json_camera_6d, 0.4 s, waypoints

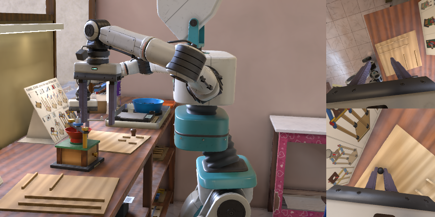R -374 123 2191, -4 98 19, 98 -1 21, 22. L -192 32 1375, -3 98 19, -97 -7 24, 75. Base. Camera 573, 3 -98 -19
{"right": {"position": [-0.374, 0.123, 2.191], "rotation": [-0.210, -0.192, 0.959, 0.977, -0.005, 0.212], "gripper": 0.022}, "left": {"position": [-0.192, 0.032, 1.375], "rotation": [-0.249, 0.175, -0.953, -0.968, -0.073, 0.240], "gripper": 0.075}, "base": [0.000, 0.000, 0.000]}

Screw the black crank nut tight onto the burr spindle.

{"right": {"position": [-0.371, 0.072, 2.166], "rotation": [-0.322, -0.191, 0.928, 0.946, -0.035, 0.321], "gripper": 0.010}, "left": {"position": [-0.191, 0.032, 1.375], "rotation": [-0.249, 0.175, -0.953, -0.968, -0.073, 0.240], "gripper": 0.075}, "base": [0.000, 0.000, 0.000]}
